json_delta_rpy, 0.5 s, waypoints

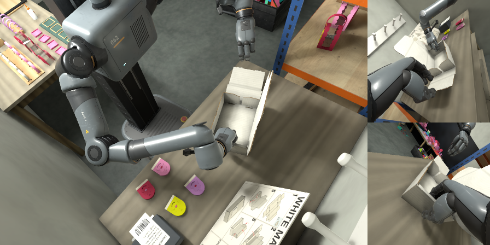R 587 -108 44, 17 12 -98, -22 97 8, 20, tips 17 28 124, 25 65 125, 6 65 124, -13 40 66. L 478 231 145, 21 -10 -97, -51 84 -20, 19, tips 17 -27 122, 25 -63 124, 6 -64 123, -13 -40 66. Base. Camera 741 -409 869, -37 32 -87, 82 55 -15

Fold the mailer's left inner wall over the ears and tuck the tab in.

{"right": {"position": {"x": -1.0, "y": -2.9, "z": -12.8}, "rotation": {"roll": -0.8, "pitch": 1.4, "yaw": -0.1}, "thumb": {"thumb_x": -0.1, "thumb_y": -0.1, "thumb_z": -0.1}, "index": {"index_x": -0.3, "index_y": -0.1, "index_z": 0.0}, "middle": {"middle_x": 0.0, "middle_y": -0.7, "middle_z": -0.1}, "ring": {"ring_x": 0.0, "ring_y": -0.3, "ring_z": 4.5}}, "left": {"position": {"x": -17.4, "y": 38.2, "z": 10.8}, "rotation": {"roll": -9.1, "pitch": 8.2, "yaw": 0.8}, "grip": 0.25, "thumb": {"thumb_x": -0.5, "thumb_y": 1.3, "thumb_z": 1.2}, "index": {"index_x": 0.0, "index_y": -3.9, "index_z": 1.0}, "middle": {"middle_x": 0.0, "middle_y": -3.8, "middle_z": 1.4}, "ring": {"ring_x": -0.1, "ring_y": -0.1, "ring_z": 0.7}}}
